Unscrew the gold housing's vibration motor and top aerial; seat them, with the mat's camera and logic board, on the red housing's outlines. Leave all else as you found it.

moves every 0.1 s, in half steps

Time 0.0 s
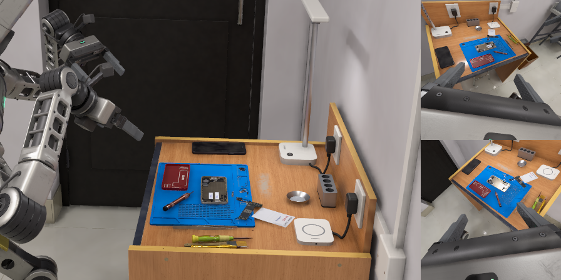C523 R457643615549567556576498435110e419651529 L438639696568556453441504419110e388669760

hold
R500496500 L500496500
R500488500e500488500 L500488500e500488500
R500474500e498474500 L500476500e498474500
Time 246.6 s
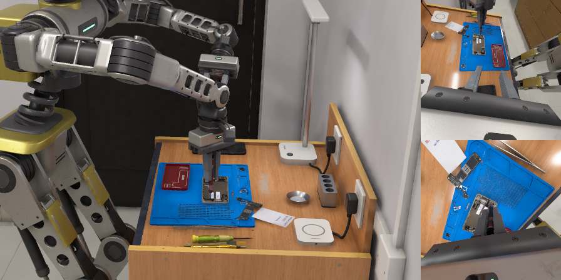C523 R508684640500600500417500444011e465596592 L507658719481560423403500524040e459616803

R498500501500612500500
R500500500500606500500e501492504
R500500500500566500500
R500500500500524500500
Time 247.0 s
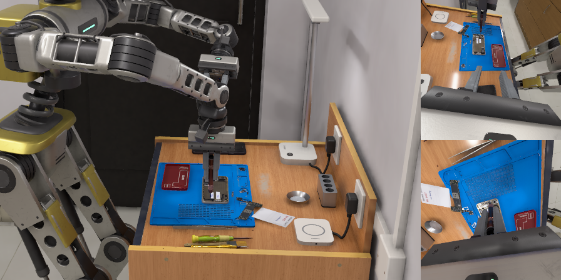C523 R508684640500600500400501507011e466595593 L507658719481560423403500524040e459617803

hold
R500500500
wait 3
R500502500500502500500
R500504500
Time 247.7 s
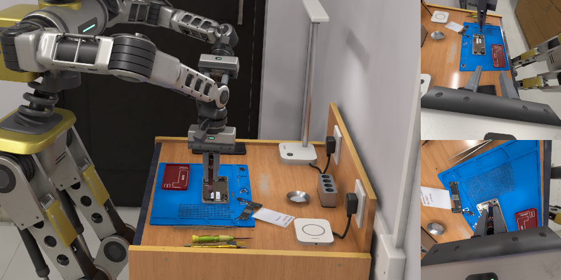C523 R508684640500600500401500512011e466595593 L507658719481560423403500524040e459617803

hold
R500504500
hold
R500504500
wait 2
R500500500
R500498500
hold
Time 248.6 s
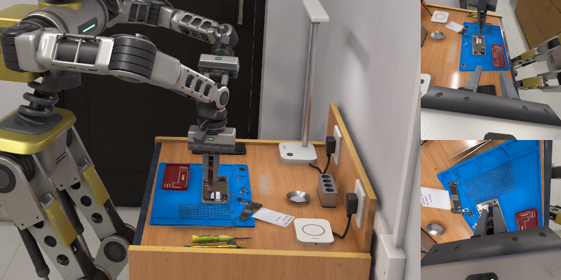C523 R508685640500600500401500512011e466595593 L507658719481560423403500524040e459617803

R502500499
R502502499
R500504500
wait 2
R500504500501454502500
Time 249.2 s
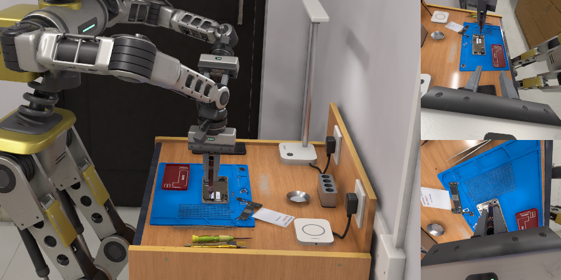C523 R508685640500600500401500512011e466595593 L507658719481560423403500524040e459617803

R500504500501408502500
R500504500500388500500
R499504498502386499500e499502498
R500504500500386500500
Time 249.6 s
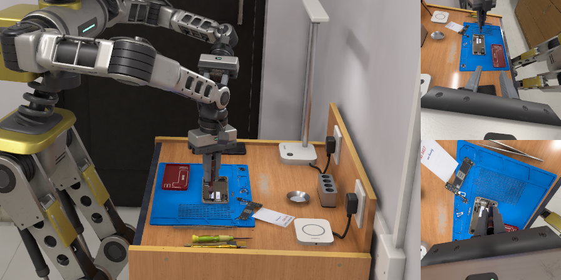C523 R508685640500600500418500442011e466596592 L507658719481560423403500524040e459617803

R500504500500386500500
R500504500500386500500
R500504500500386500500
R500504500500386500500
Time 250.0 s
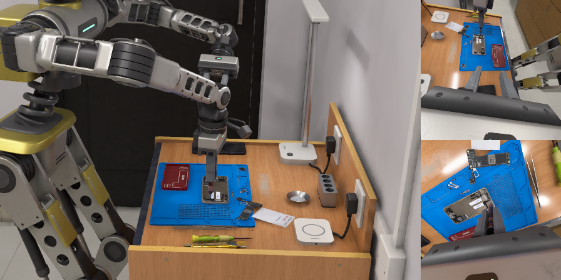C523 R508685640500600500487500401011e466598592 L507658719481560423403500524040e459617803

R499504498502386499500
R499504498502388499500
R498504501499388498500e500500500
R500504500499386498500
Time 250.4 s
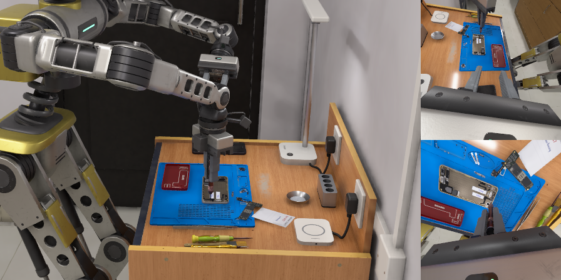C523 R508685640500600500564500423011e465599591 L507658719481560423403500524040e459617803

R500504500500386500500
R502504499501386502500
R500504500500386500500
R500504500500386500500
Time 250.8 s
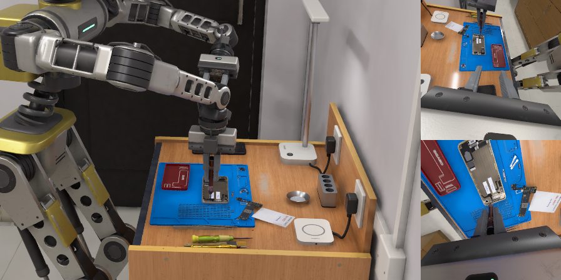C523 R508685640500600500599500486011e465600591 L507658719481560423403500524040e459617803

R500504500500386500500e501500502
R500504500500386500500
R500504500500386500500
R500504500500386500500
